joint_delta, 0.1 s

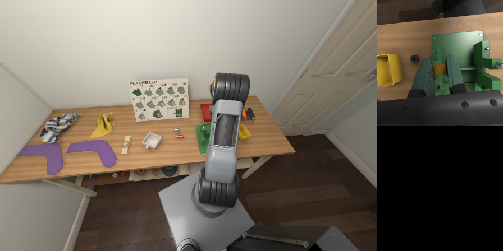R joints 35 36 94 -13 84 -14, 353 -259 187, -58 14 -80, 27 96 -2, 23. Torso joints 584. Base. Camera 7 130 756, 56 -29 -78, -46 -89 0

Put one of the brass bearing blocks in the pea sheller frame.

R533547419512561500478
